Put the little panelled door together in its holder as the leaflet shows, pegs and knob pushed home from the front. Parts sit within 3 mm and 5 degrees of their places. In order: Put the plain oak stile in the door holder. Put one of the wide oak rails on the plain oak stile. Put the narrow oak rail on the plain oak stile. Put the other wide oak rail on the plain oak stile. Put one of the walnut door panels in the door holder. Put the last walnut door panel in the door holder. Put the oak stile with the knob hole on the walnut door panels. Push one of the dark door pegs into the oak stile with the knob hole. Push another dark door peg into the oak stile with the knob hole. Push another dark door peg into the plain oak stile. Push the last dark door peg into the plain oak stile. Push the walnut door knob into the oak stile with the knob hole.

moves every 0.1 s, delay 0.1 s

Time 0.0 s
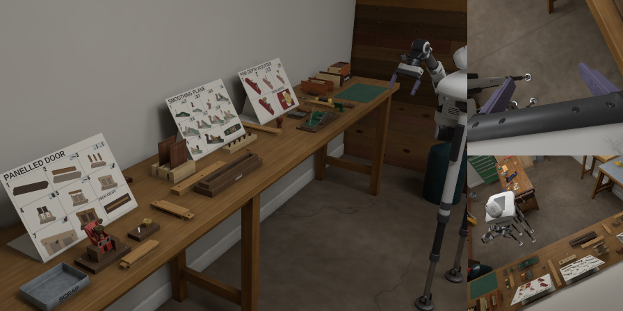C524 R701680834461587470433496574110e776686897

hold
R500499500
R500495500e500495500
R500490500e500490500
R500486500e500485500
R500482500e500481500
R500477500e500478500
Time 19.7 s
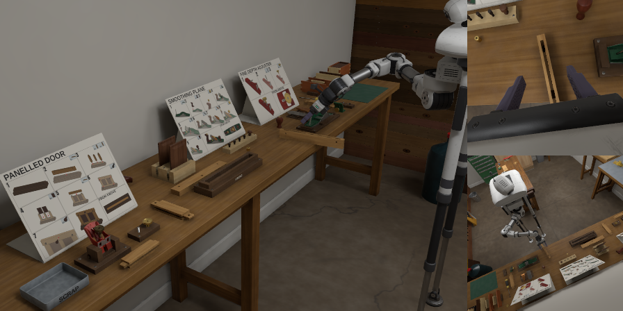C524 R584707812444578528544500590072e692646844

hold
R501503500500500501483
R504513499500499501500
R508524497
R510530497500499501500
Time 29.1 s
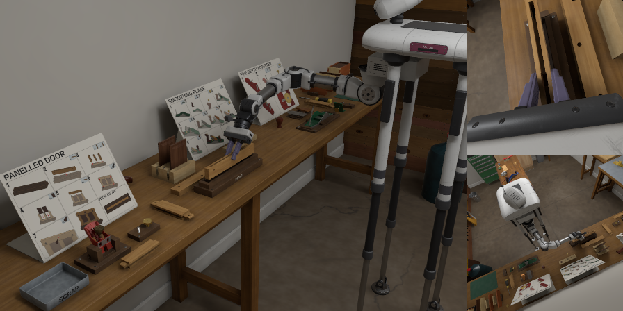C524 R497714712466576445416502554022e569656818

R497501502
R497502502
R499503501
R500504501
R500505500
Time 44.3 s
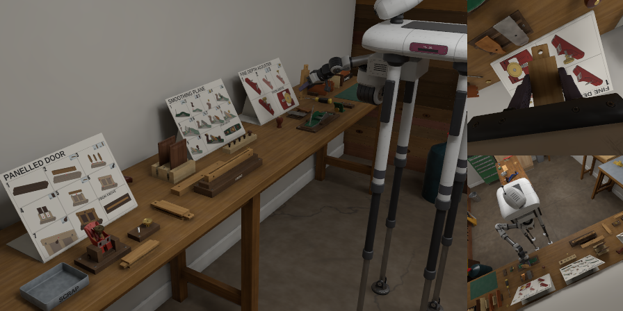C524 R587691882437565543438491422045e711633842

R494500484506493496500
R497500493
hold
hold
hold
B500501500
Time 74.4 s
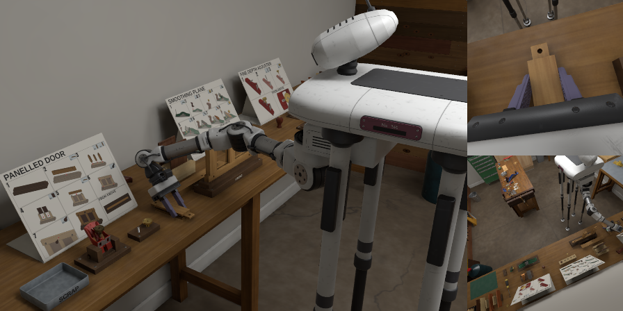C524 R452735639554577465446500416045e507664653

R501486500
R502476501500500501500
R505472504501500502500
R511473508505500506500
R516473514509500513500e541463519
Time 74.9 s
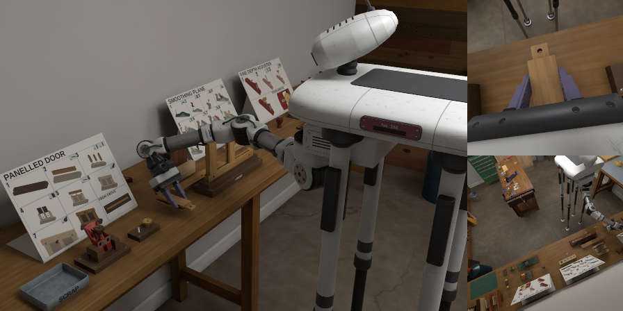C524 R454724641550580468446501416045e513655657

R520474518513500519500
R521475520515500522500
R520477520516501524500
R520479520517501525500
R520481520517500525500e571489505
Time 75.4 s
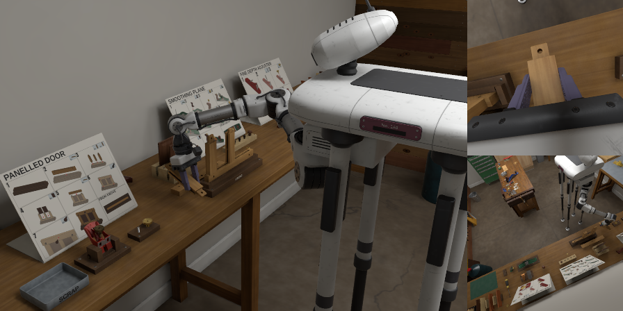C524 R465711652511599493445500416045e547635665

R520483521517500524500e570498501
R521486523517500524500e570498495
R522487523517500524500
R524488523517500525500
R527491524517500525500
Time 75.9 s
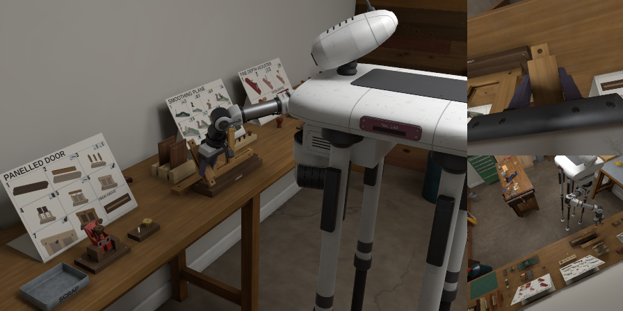C524 R476702664464590524445500416045e586634662

R529493524516500523500
R530495523514500520500
R526497520511501516500
R520498515508501511500
R513499510505500506500
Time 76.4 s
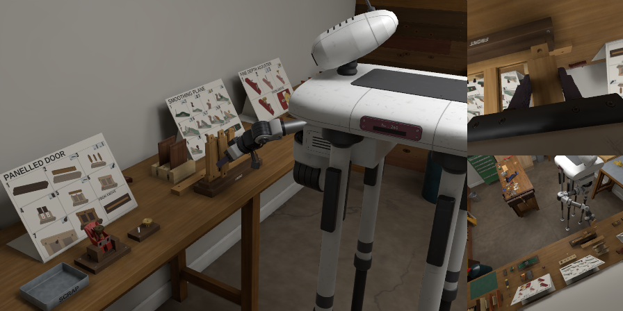C524 R489699674437565542445500417045e616649649

R506500505
hold
R500500500
hold
B500499500
B500495500
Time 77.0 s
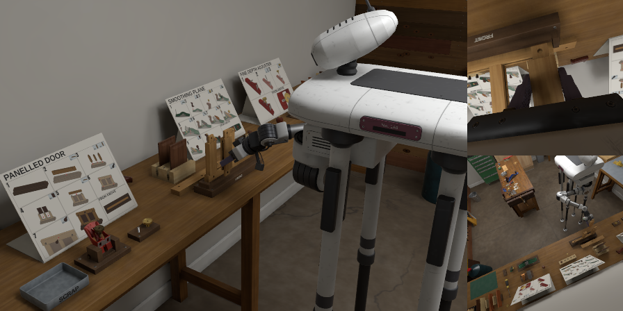C524 R491699676435563543445500416045e619650647

B500489500
B500483500
B500478500
B500473501
B500469501
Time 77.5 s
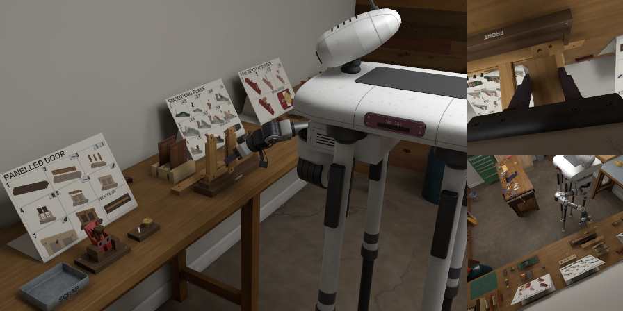C524 R496699684435563543445500416045e624650655

B500465500
B499462500
B499460501
B500459501
B500459500
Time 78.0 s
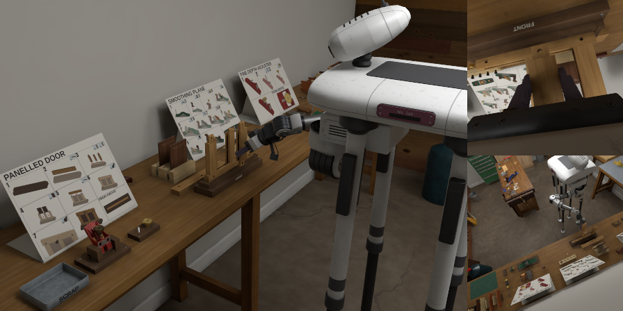C524 R508699701435563542445500416045e635650673

B500459500
B500459500
B500461501
B500464501
B500467500
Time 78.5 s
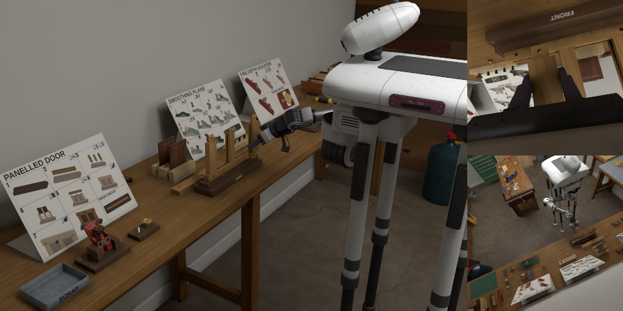C524 R519699719435563542445500416045e647650691

B499471500
B499475500
B500480501
B500486500
B500492500
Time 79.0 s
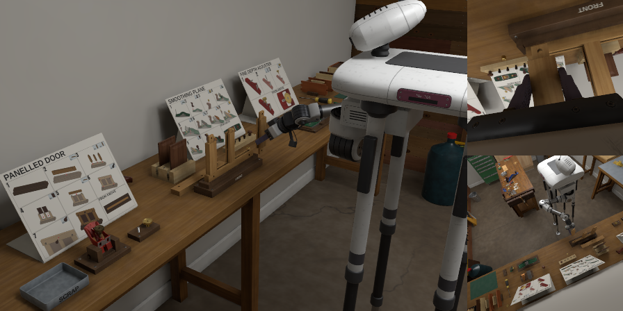C524 R526699729435563542445500416045e654650701

hold
hold
hold
hold
hold
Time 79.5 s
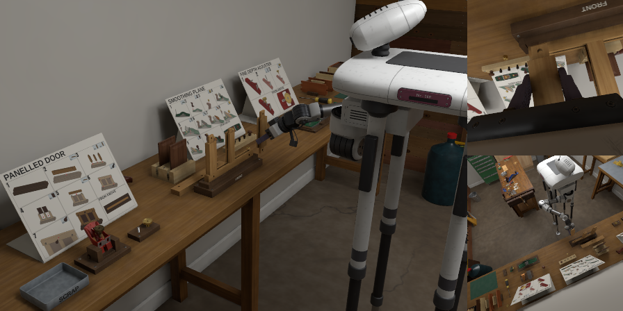C524 R526699729435563542445500416045e654650702

R493500506
R485500512
R479501517
R477500519
R480501516500500501500
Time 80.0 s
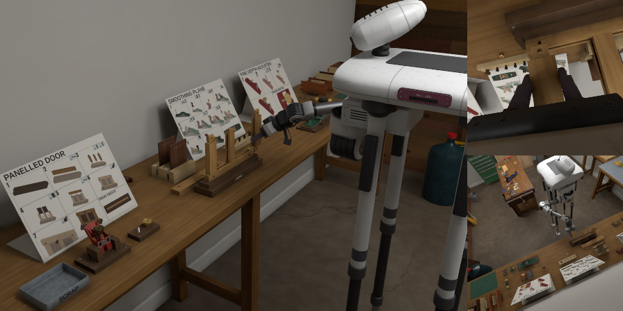C524 R518699736435563542445500416045e646650708

R484502513
R487503510
R489504508
R494502504
R498500501
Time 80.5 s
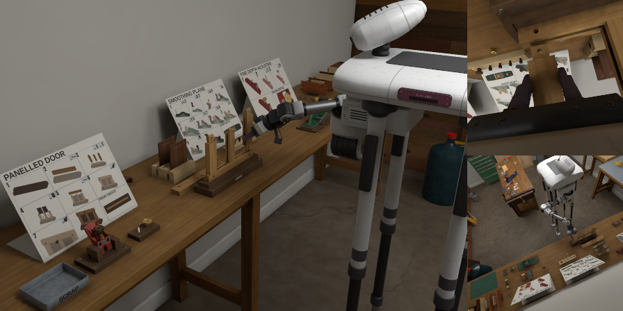C524 R511701741435563542446499416045e640652712

hold
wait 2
R500502500
R501504500
R501504500
R500504500
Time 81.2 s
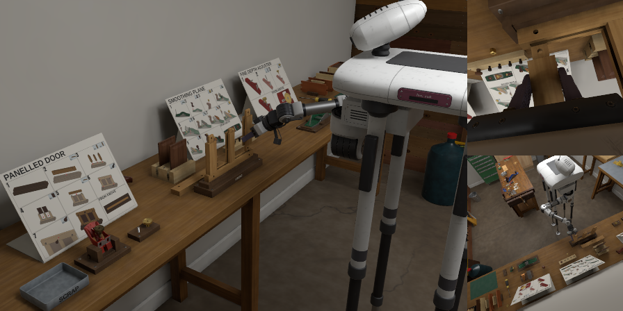C524 R512702741435563542445499416045e640653712

R500505500
R500506500
R501505500500501500500
R500505500
R500505499
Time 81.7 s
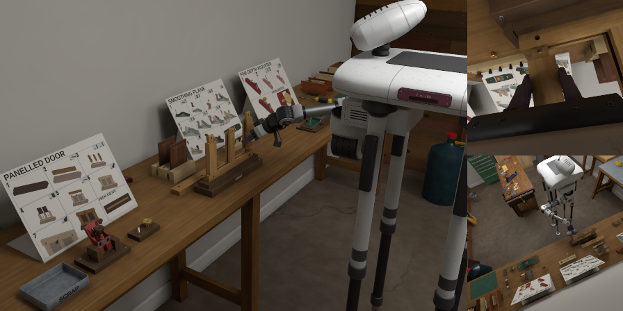C524 R512705741435563543445499417045e640656713

R500505500
R501505500
R500505500
R500505500
R500505500
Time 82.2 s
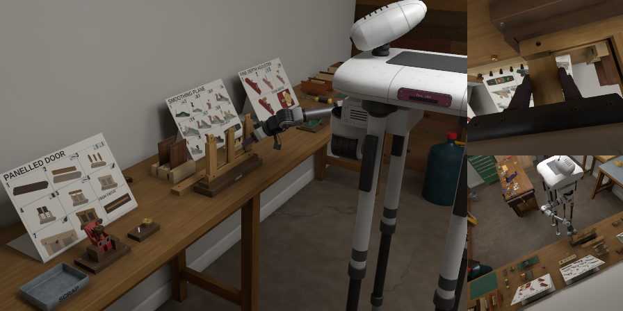C524 R511708741435563543445499417045e639658713

R501505500
R501505500
R501505500
R500506500
hold
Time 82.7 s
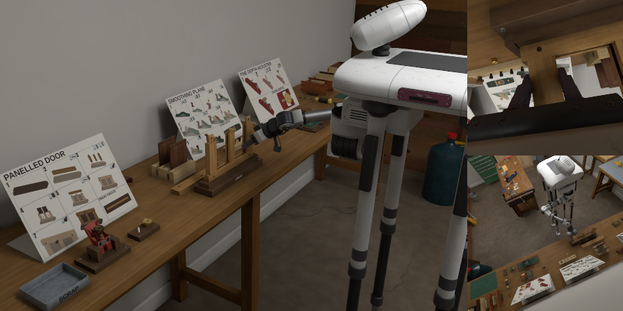C524 R512709741434562543445499417045e640660713

hold
R500501501500500500500
hold
hold
hold
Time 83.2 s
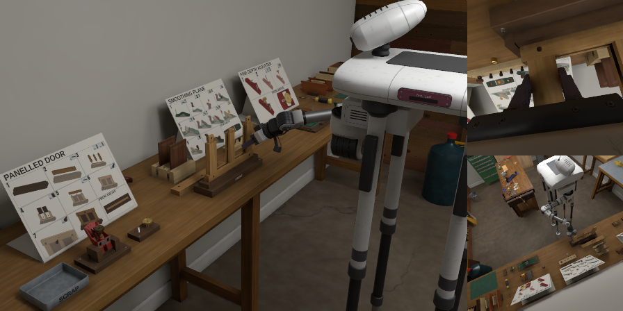C524 R512709741434562543445499417045e640660713

R500500500
hold
hold
hold
R500500500500500500520
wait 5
R502500499
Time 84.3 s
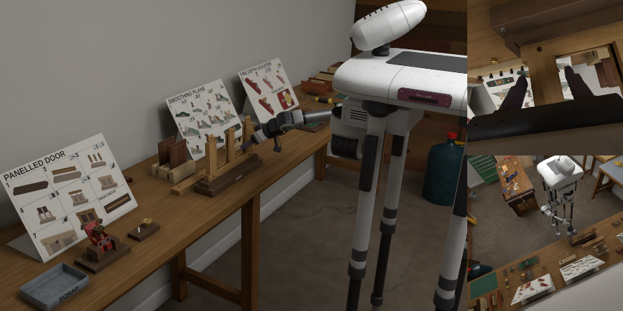C524 R512709741434562543445499417065e640660713

R509500493499500499500
R516499486
R517494480
R512489477499501499500
R501485473496504499500
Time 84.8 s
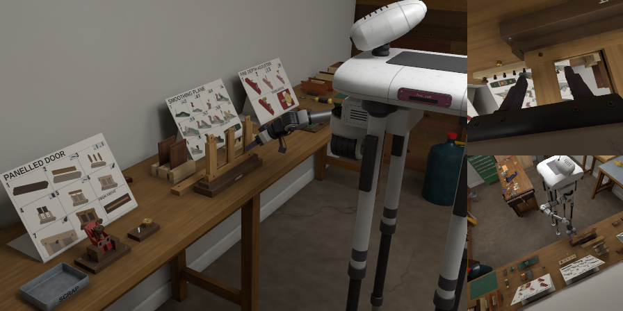C524 R518708734435563542445499417065e646657709

R489483468494506499500
R481479463491509498500
R477476458489511498500
R475475455487513498500
R475475455486514497500
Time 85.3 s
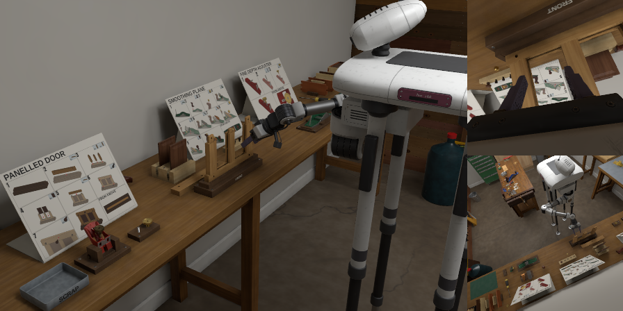C524 R511697715444571541432489427065e628648717

R475475454485515497500
R474475454484516497500
R473477454483517497500
R471479454483517497500e436486500
R468482454482517497500
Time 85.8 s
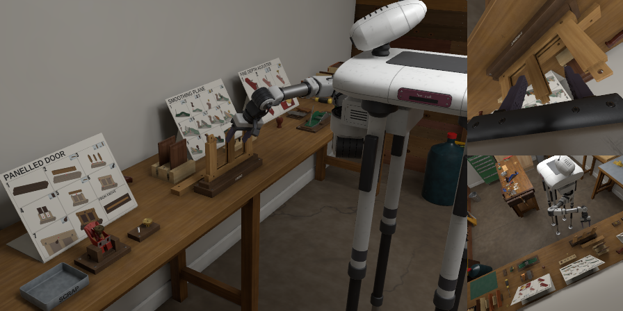C524 R498684690460586533413477456065e593637721

R466486455481518497500
R463489456482519497500
R461492457482518497500
R459496459482518497500
R457499462482518498500
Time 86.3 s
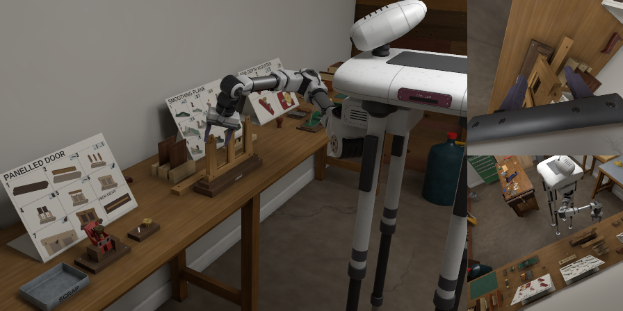C524 R479678666475596512403476497065e561634713

R455502463483517498500
R453505465483516498500
R452507466484516498500
R452508468485515498500
R452507468486513499500
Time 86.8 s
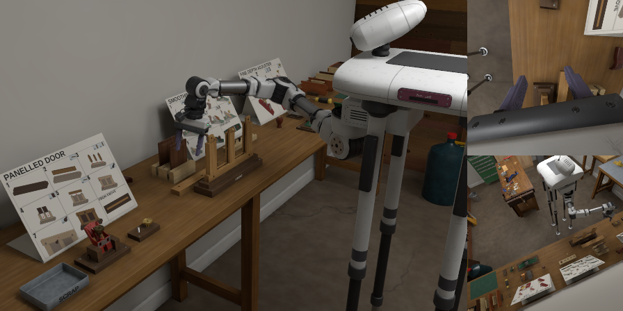C524 R454680646482598488407487535065e537640699

R452507469488512499500
R456507472490511499500
R462506477492508500500
R472505483495505501500
R481503489497503501500
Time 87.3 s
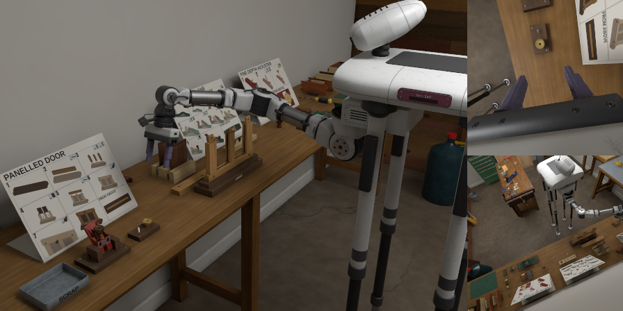C524 R432683630482595473415500553065e522645683

R490501496499502501500
hold
hold
hold
hold
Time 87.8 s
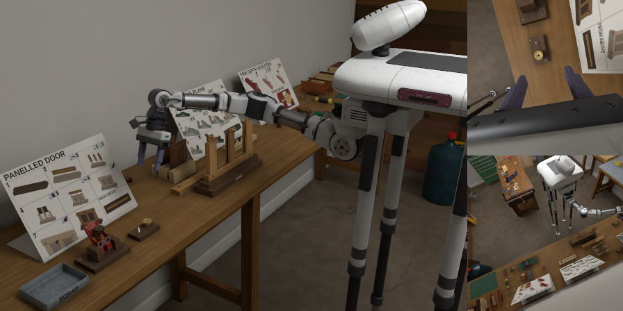C524 R428684628481594472417500555065e520646681

B501497500
B504493500
R500500501 B506487500
B508482500
B511478500
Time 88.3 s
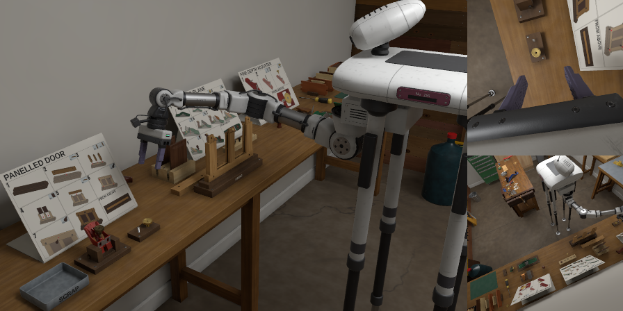C524 R429684633481594472417500555065e521646687

B513474500
B514470500
B516467500
B518464500
B519462500
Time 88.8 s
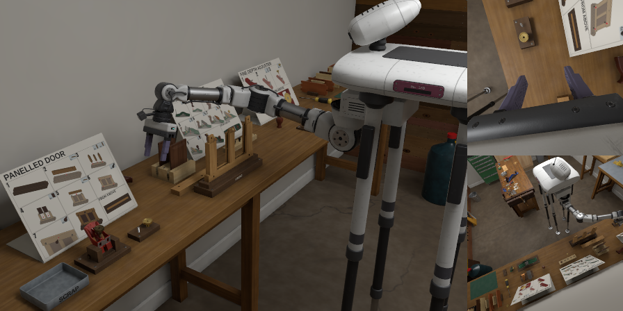C524 R432683651481594472417500555065e523646705

B519460500
B520458499
B520457499
B521457500
B521457500
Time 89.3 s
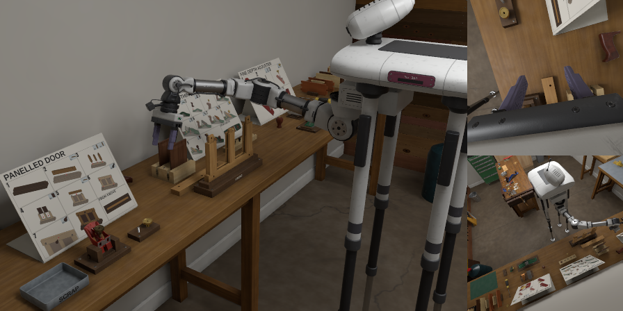C524 R435684677481594472417500555065e527646730

B520458500
B519460500
B518462500
B517464500
B516467500
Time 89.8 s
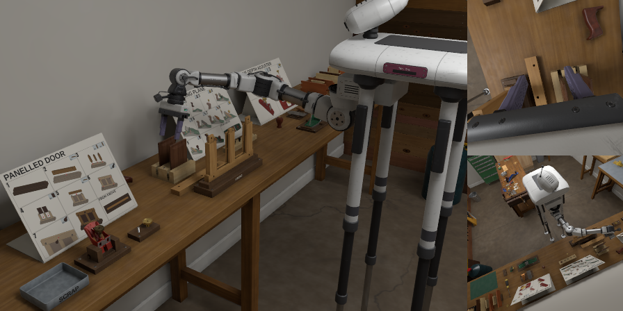C524 R438684701481594472417500555065e530646754

B515471500
B513475500
B510479500
B507483500
B505488500
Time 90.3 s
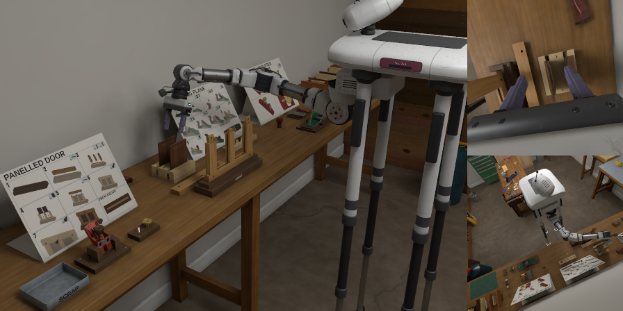C524 R440684715481594472417500555065e532646768

B504493500
hold
hold
hold
hold
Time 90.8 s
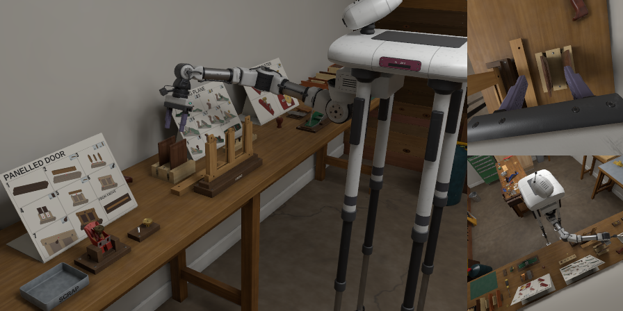C524 R440684717481594472417500555065e532646770

hold
hold
hold
R502510501500500500477
R504520502
R504527502500499500500
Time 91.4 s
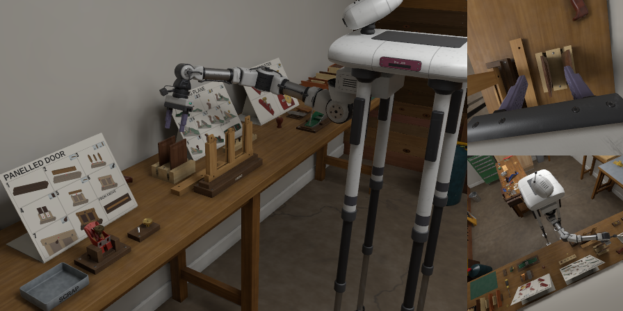C524 R441686717481594472417500555065e533648772

R503528502
R503525501
R502521501
R501519501
R501518501
